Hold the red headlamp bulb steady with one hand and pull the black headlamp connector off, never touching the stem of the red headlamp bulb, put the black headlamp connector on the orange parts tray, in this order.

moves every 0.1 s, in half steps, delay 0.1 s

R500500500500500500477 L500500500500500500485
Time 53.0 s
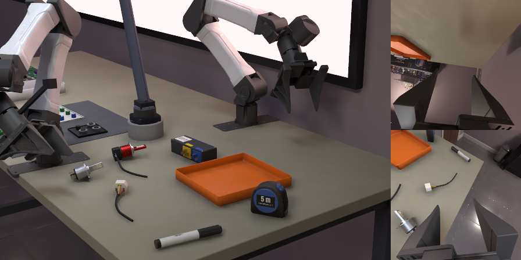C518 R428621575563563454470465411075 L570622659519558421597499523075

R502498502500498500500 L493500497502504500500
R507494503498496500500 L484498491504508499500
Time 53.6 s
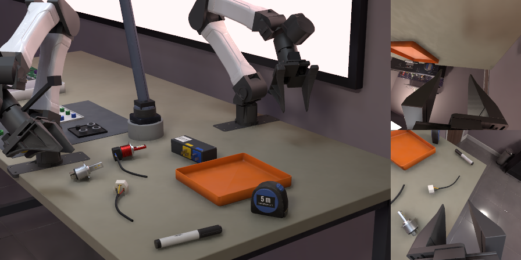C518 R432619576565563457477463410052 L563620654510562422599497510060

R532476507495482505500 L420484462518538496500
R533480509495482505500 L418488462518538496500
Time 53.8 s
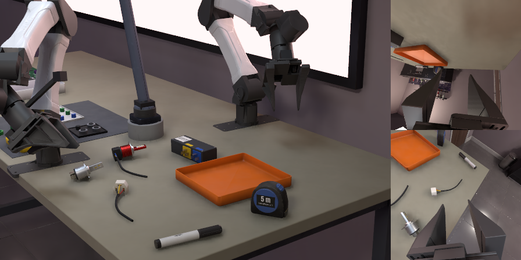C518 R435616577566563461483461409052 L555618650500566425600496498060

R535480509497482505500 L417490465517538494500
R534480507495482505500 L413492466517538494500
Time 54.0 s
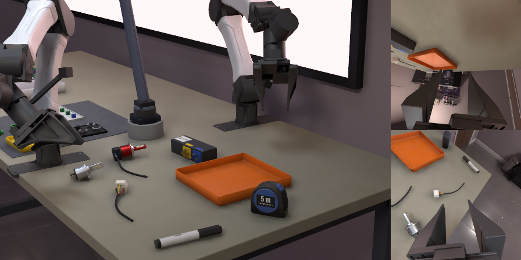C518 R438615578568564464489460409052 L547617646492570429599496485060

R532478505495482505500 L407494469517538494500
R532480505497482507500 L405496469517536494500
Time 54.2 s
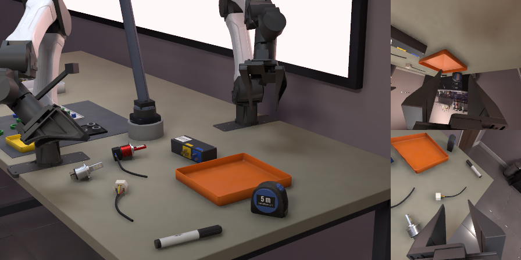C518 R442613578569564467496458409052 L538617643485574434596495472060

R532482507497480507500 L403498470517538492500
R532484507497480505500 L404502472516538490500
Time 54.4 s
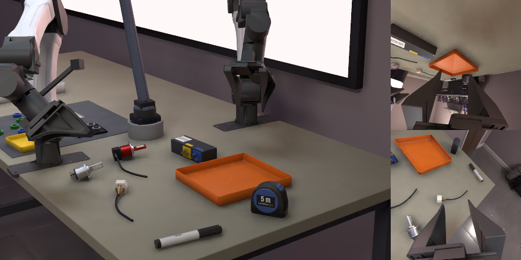C518 R445611579570566471502457410052 L529616639479578441592495460060

R532486507497482505500 L401506478516538490500
R532486507495482505500 L396508482516538490500
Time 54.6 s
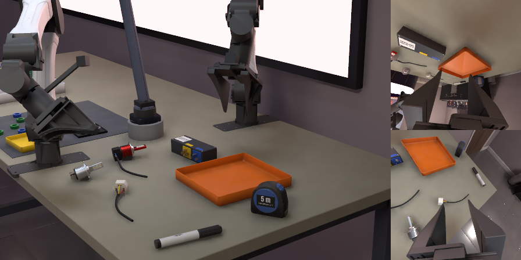C518 R447609580570566474507457410052 L522616637475580446587494451060

R532486507495482505500 L393510486516538490500
R532488505495482505500 L392512491516536488500
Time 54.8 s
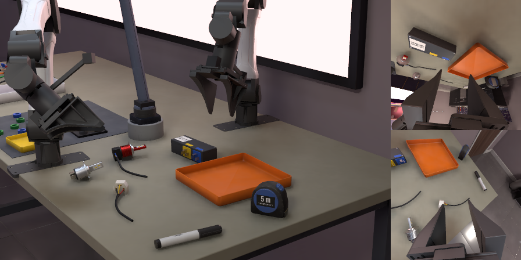C518 R451608581571567478515455412052 L509617634470584455578495438060

R534490507495480505500 L389516495514538487500
R535490509497480505500 L388520502514538487500
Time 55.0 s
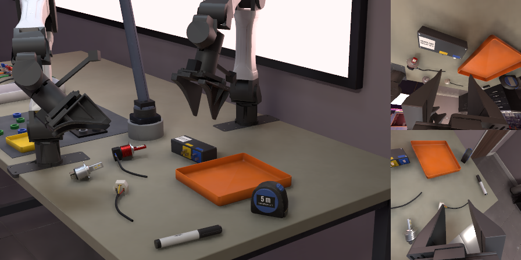C518 R455607581571568481521454414052 L498618633468587463570495429060

R533490509497482507500 L389522508514538487500
R532488507495482507500 L388524512514538487500
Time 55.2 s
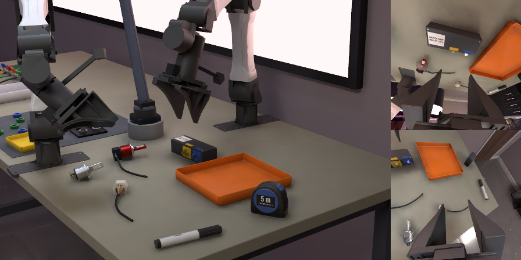C518 R458606582571569486528454416052 L487620633467590471560496420060

R532490507495482505500 L389526518512538487500
R532492507495482505500 L394528521511536485500
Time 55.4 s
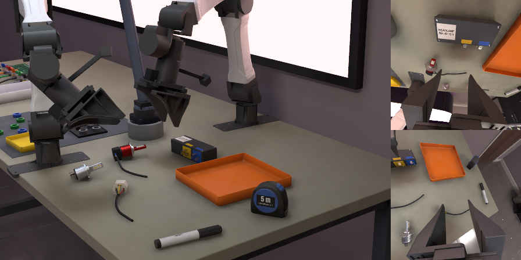C518 R461604583571570489534453419052 L476622634468592479549497413060

R532492507497482505500 L409532522509532486500
R532492507497482505500 L424538518508526490500
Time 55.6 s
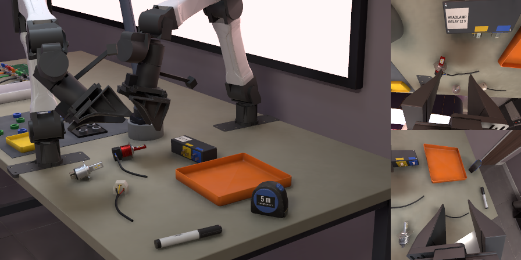C518 R464604584570571492539452421052 L466625636470594486538498407060

R526494507497484505500 L450540515505518493500
R517496504497490505500 L475534507503510495500
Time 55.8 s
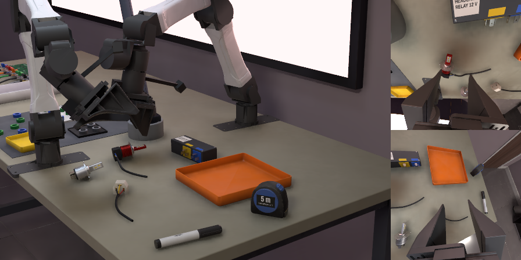C518 R467603585570572496545452424052 L459629638471595491530500405060

R509498502498494502500 L491522504
hold
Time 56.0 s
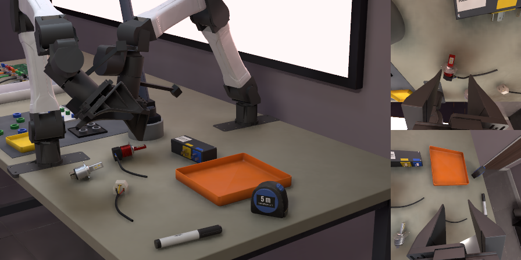C518 R469603585569572497547452426052 L457631638472596492528500404060

R502500500
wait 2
L489504504499502504500
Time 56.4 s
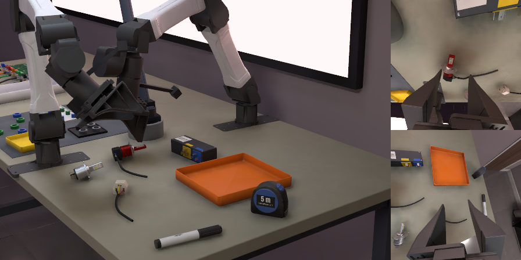C518 R469603585569572498548452427052 L457632638472596492528500404060

L472504510498502511500
L462510512497502513500
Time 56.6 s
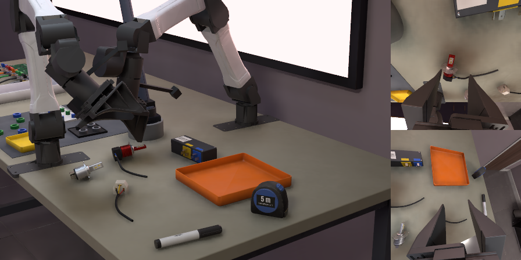C518 R469603585569572498548452427052 L456632638471595492528500404060

L461518510497502513500
L468526505498500511500
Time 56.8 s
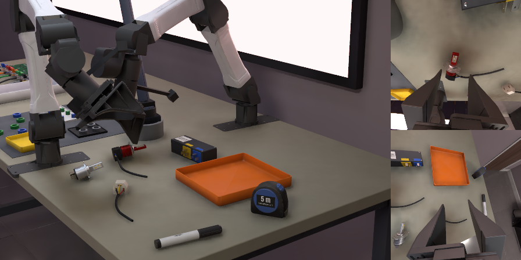C518 R469603585569572498548452427052 L453633640467594491527500404060

L475532499
L483530498
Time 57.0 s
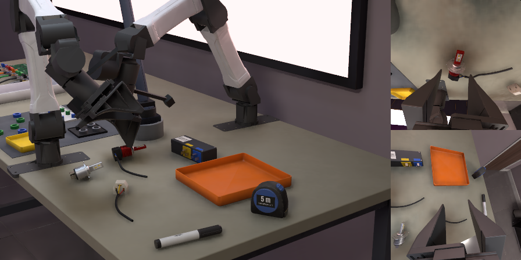C518 R469603585569572498548452427052 L449636640464593491527501404060

L490526502
hold
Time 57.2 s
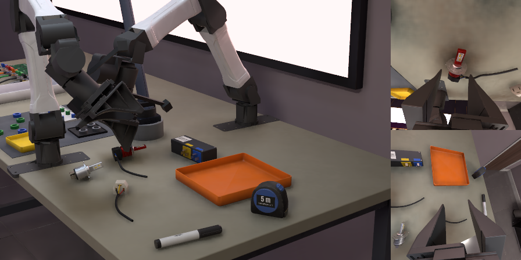C518 R469603585569572498548452427052 L448638639463592490527500404060

L499510504
hold
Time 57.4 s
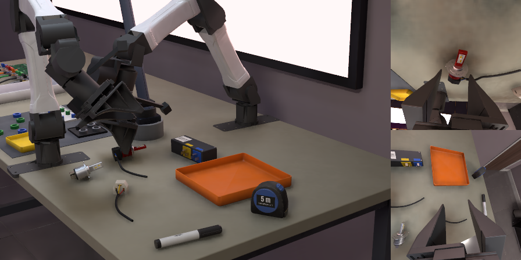C518 R469603585569572498548452427052 L447639640463592490527500404060

hold
L498506502500502500496
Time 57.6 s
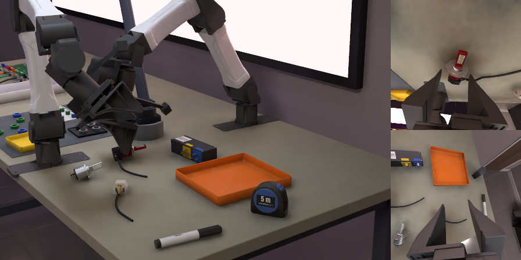C518 R469603585569572498548452427052 L447639639463592490527500404060

L497510503
L497512503500500498500
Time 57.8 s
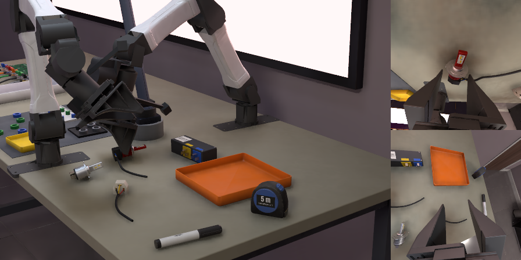C518 R469603585569572498548452427052 L447640639463592490527500404056

L497512503
L498512502500500498500
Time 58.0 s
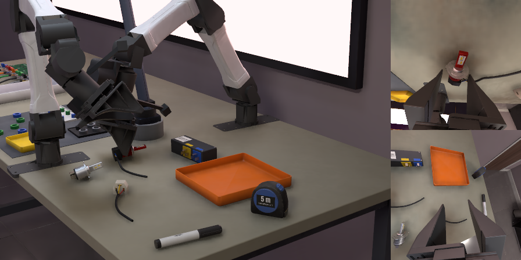C518 R469603585569572498548452427052 L447641640463592489527500404056

L498510500
hold
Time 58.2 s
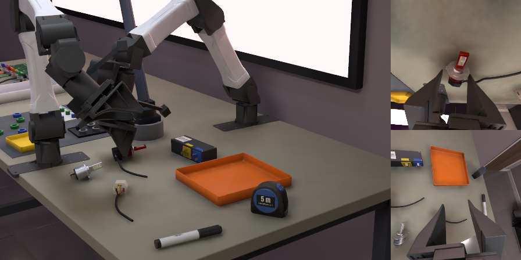C518 R469603585569572498548452427052 L447641640464593489527499404056

hold
L500504500500500500462
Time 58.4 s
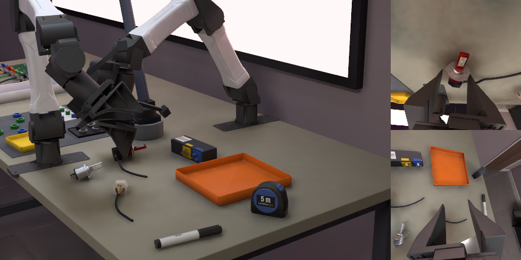C518 R469603585569572498548452427052 L447641640464593489527499404056

hold
hold
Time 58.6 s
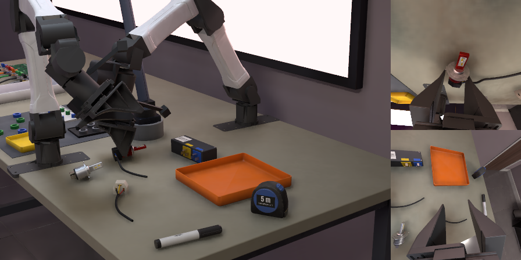C518 R469603585569572498548452427052 L447641639463592489527499404045

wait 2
L500496502
L503484503
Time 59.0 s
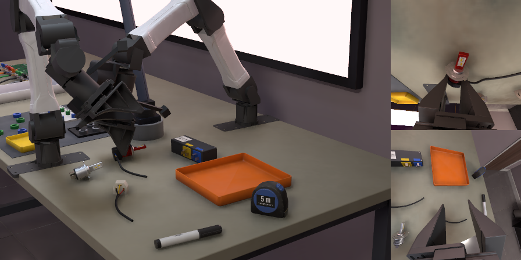C518 R469603585569572498548452427052 L447641640463592489527499404029

L515466501503496505500
L527446500505492513500
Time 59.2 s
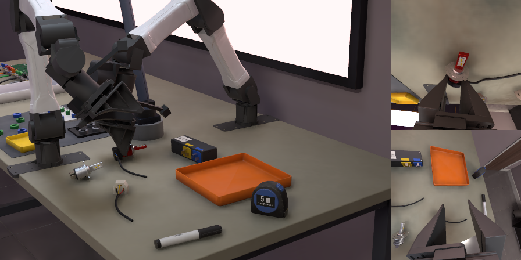C518 R469603585569572498548452427052 L447641640464593490527500404029

L543432501507488523500
R502498502 L560432503510484528500
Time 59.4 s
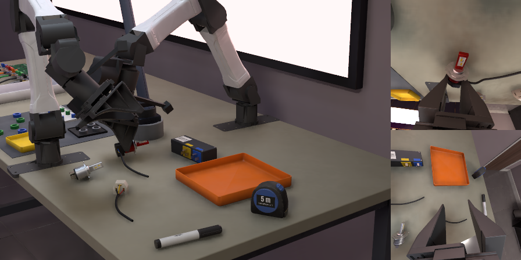C518 R469603585569572498548452427052 L450637640462592491529503404029

R508496509498496500500 L569438506513484532500
R514490519496490501500 L569446506515484532500
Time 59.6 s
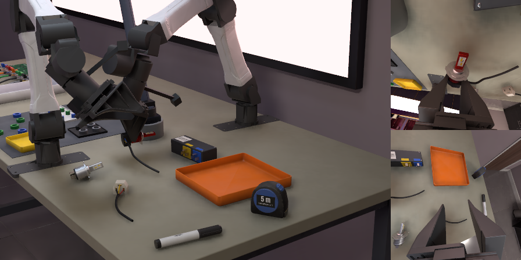C518 R469603585569572498548452427052 L455631640454588492533509406029

R527478539494480501500 L569448508515484532500
R537468556490474502500 L567448508513484532500
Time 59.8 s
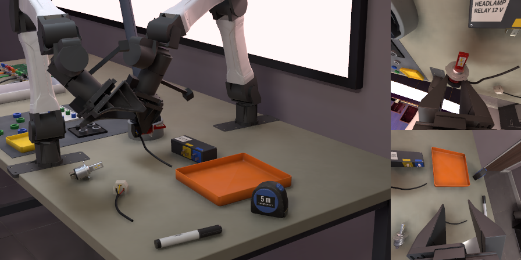C518 R470602587569573499550452428052 L462625640445583493537517409029

R545464568488468501500 L567448508511482534500
R546468572488466501500 L566450504510482535500
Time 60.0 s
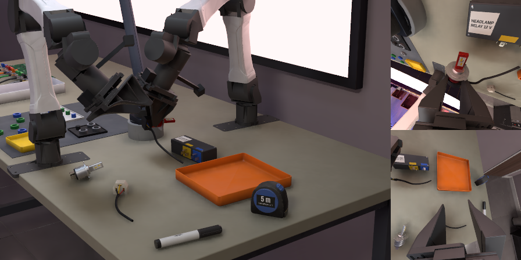C518 R474599592568573504557450434052 L469621641437578494540525412029

R549470573488466503500 L564450505508484535500
R549472573488466503500 L560450505507484533500
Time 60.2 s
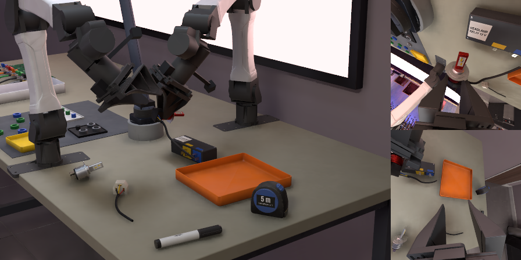C518 R479596599568573509564448444052 L476616641429570492543533416029

R550474573488464503500 L563450507508484535500
R550480571488464503500 L561452507507484533500
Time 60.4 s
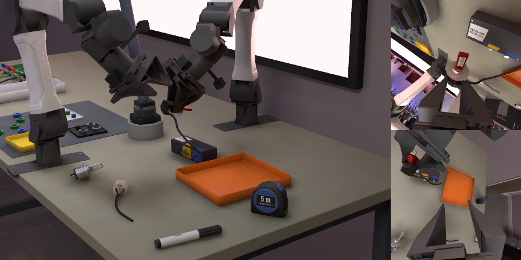C518 R482594605566574512569447451052 L481613642424564490543539418029

R551484575489464504500 L563454509505484534500
R549488577489464504500 L561456509504484536500
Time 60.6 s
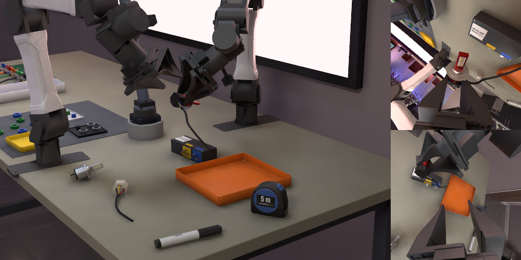C518 R489591613563575519576445465052 L489608642417554486544547423029

R549490573488466503500 L563458507504482536500
R545494566488468503500 L559460506503484532500
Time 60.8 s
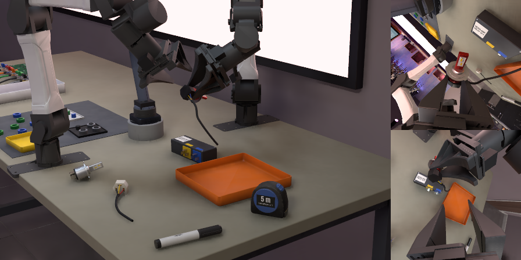C518 R494590621560577524580445477052 L496604643412544481542553427029

R536496552490474502500 L548466506502488526500
R524498534494482501500 L534472505500492520500
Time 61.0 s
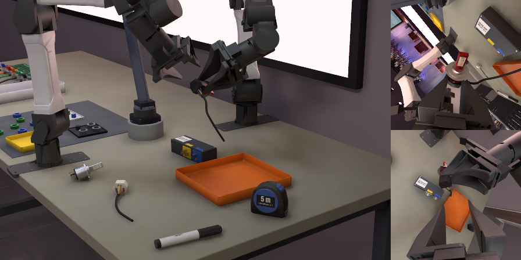C518 R498589628557578527582444488052 L502600643409535476541559430029

R510500518496490501500 L518480500
R504500507 L506488499499498506500
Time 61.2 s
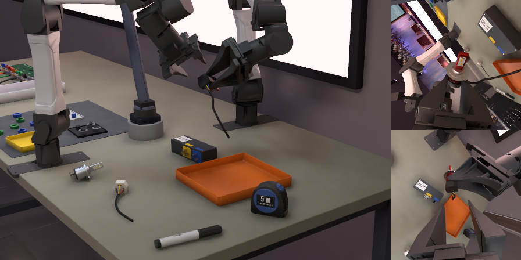C518 R501588631555579529583444495052 L505598644408529474539562432029

hold
hold
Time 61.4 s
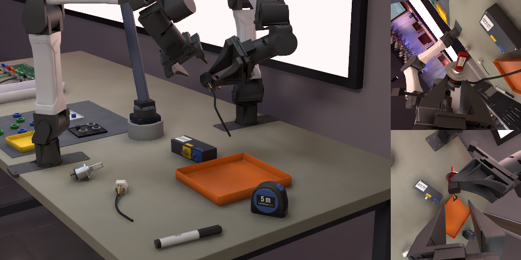C518 R501588632554579529583444496052 L506598644408528473539563432029

R506514511508498500500
R511526524516496501500
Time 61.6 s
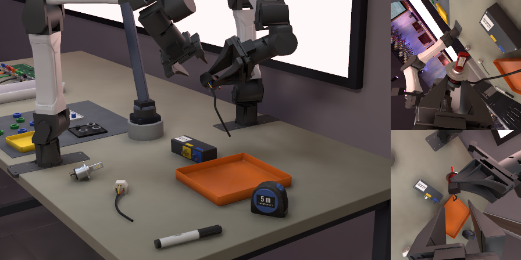C518 R501588632554579529583444496052 L506598643408528473539563432029

R518536529518496500500
R520538526512496499500
